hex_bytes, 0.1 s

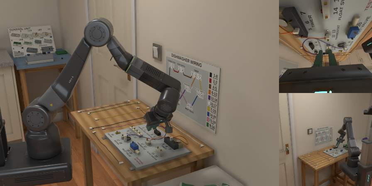R 45 624 1291, -27 77 57, -89 2 -45, 17. Base. Camera 723, 0 34 94, 100 1 0

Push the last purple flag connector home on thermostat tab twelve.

84681285B7FD7E7800FFF800800800
